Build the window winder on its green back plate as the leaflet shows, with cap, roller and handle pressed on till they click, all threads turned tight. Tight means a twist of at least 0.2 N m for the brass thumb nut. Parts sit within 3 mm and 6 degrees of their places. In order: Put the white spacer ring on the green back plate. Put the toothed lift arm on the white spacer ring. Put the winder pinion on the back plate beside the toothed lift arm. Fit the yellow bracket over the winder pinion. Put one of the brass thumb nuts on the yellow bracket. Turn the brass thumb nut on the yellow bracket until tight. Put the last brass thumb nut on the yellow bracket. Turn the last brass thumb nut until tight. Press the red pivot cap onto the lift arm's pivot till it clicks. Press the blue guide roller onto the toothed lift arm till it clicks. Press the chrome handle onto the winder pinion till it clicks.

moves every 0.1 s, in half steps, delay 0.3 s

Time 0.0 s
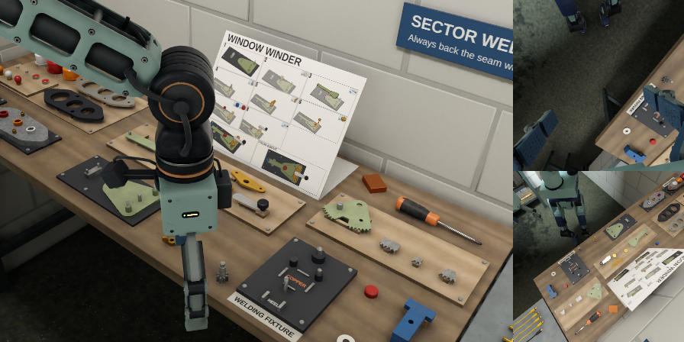C535 R483636376500600500480500598138e404528370

hold
B501501503
B505503513
B510505525
B514507538
B518510548
B521513557
B524515565
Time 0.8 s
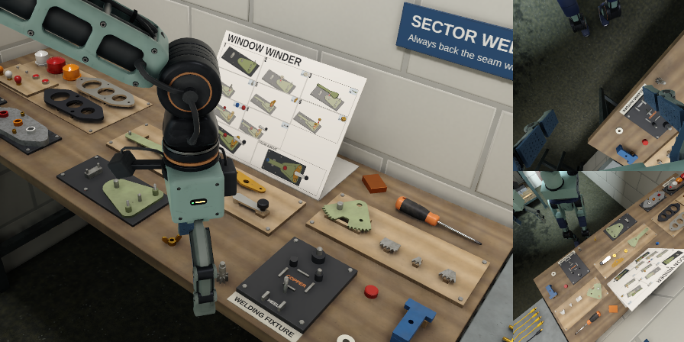C535 R486636386500600500473500596138e407528375

B526516571
B527516574
B528516575
B527516573
B526516573
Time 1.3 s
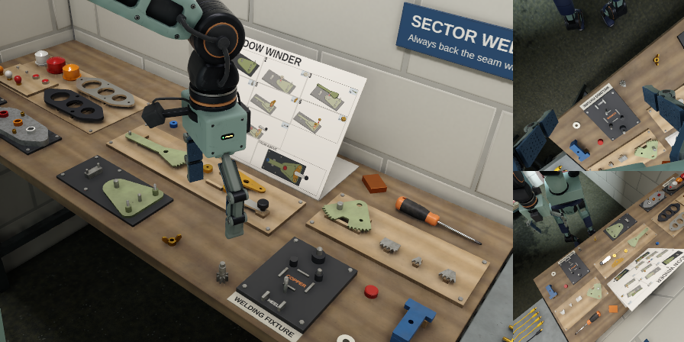C535 R489636425500600500450500587138e415528394

B524515568
B521513558
B519511550
B515509540
B510506528
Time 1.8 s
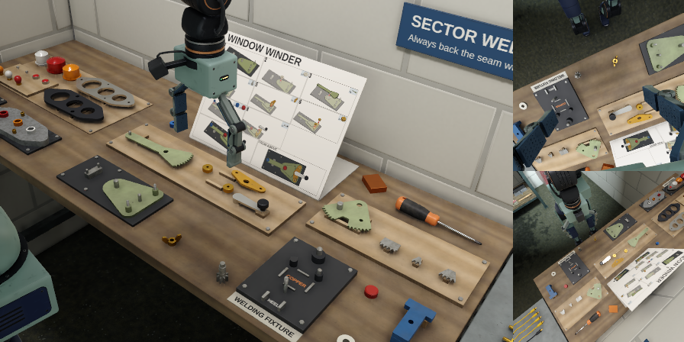C535 R481636464500600499429500571138e419528415

B506503516
hold
hold
hold
hold
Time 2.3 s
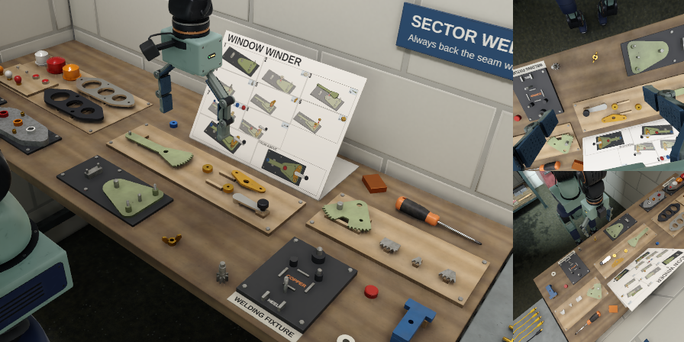C535 R476636478500600499423500564138e419528423

hold
R518510481500500500460
R540522459500500500460
R562534437500500500460
R577542422500500500460
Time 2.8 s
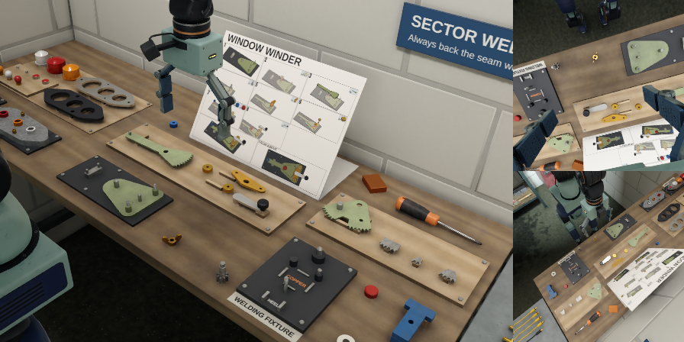C535 R478637476500600500423500564137e419528423

R582546415500500500460
R584546413500500500460
R586546411500500498464
R586548411
R582546413
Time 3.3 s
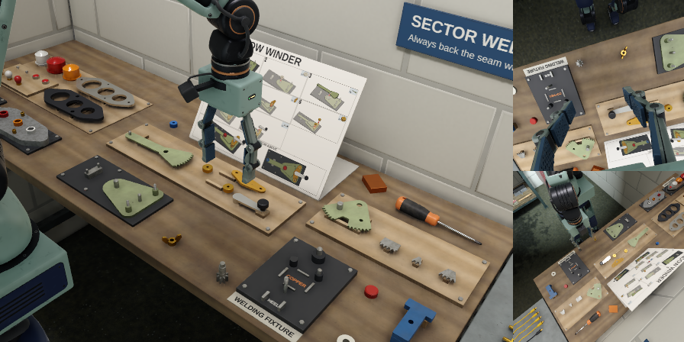C535 R498648455499600500423499564072e431531423

R582544415
R584546413
R584548415
R586548413
R584548415
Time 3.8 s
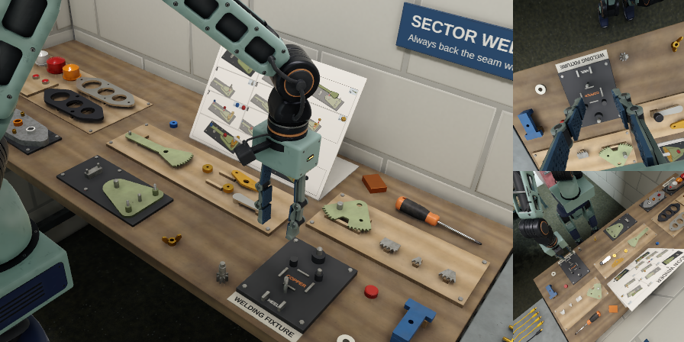C535 R520661431499600500423499564051e450540419

R579556416
R573566426
R555570446
R537570463
R519556484
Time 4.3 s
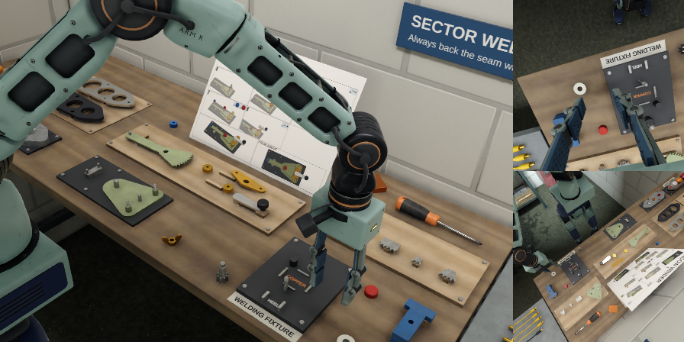C535 R542676407499600500423499564051e470556410

R508540495
R504520502
hold
hold
hold
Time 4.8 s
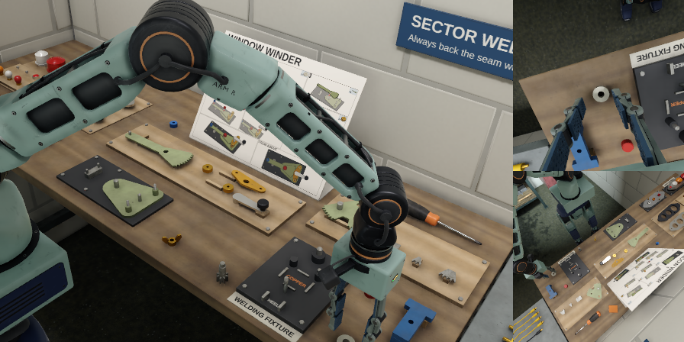C535 R547690402499600500423500564051e477566407

R496514502
R494528503
R494530503
R496520504
R498514502
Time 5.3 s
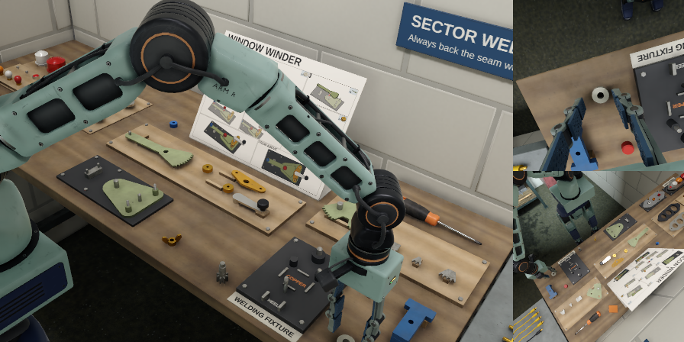C535 R547693402500600500423500564051e478567407

R500506500500500500474
hold
hold
R500500500
hold
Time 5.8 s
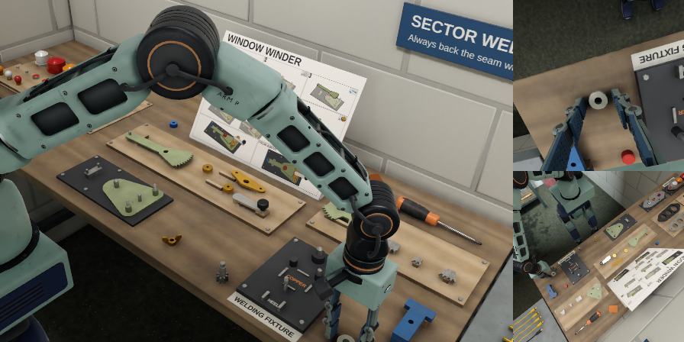C535 R546696403500600500423500564037e479569407

hold
R500496500500500500492
R498472502
R494444505
R472422524500498500500
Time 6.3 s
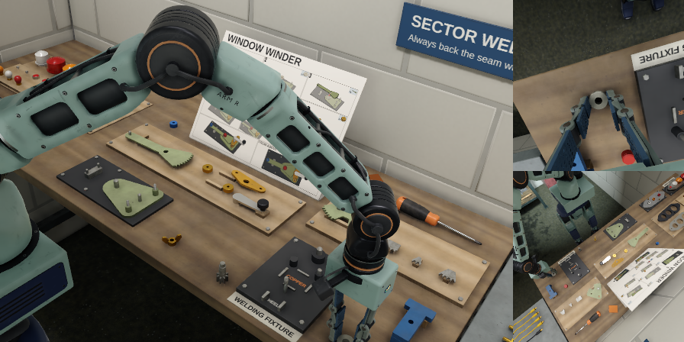C535 R546696403500600500423500564031e479569407

R448416544500496500500
R426438564500494502500
R411466577500492502500
R404488584500492502500
R402496586500492502500
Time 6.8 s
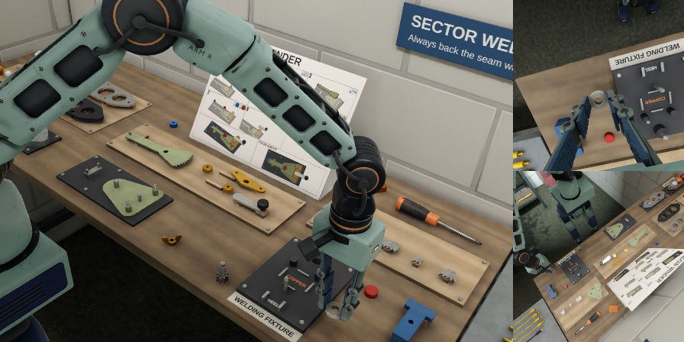C535 R536678412501600500421501562031e466553412

R404500584500492502500
R404502584500492502500
R403502584500490502500
R403500584502490502500
R405500582502492502500
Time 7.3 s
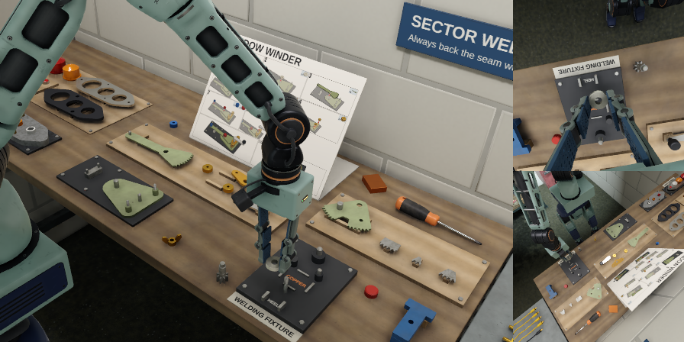C535 R510676435501600500417501556031e451541422

R402500586500492502500
R404500584500492502500
R404500584502492502500
R403500584502492502500
R402500586500492500500
